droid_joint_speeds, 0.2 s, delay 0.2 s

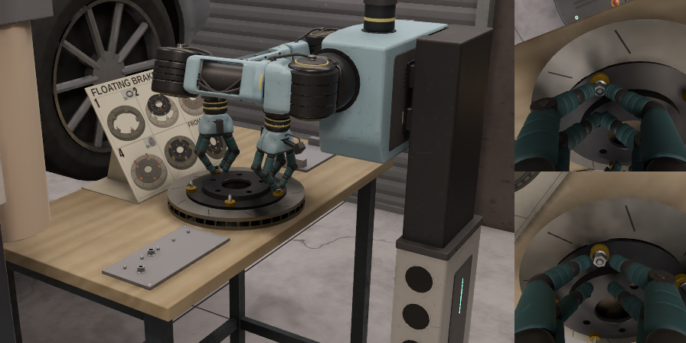R joints 81 20 -93 82 -92 81 13, 483 -36 916, -7 7 -99, -65 -76 -1, 19, tips 18 -17 131, 19 17 131, -19 17 131, -19 -17 131. L joints 93 13 -108 119 77 -73 0, 311 -22 916, 9 -3 -99, 31 95 0, 6, tips 19 11 130, 19 -12 130, -19 -4 128, -19 6 128. Torso joints 734. Base. Camera -565 1375 1546, 52 -78 -35, -84 -55 0

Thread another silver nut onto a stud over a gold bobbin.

[0.06, -0.02, -0.08, 0.00, -0.05, 0.12, -2.00, 0.83, 0.000, 0.000, 0.000, 0.000, 0.000, 0.000, 0.000, 0.000, 0.000, 0.000, 0.000, 0.000, 0.01, 0.03, -0.01, 0.00, 0.17, 0.17, -2.12, 1.00, 0.000, 0.000, 0.000, 0.000, 0.000, 0.000, 0.000, 0.000, 0.000, 0.000, 0.000, 0.000, 0.000, 0.000, 0.000, 0.00]
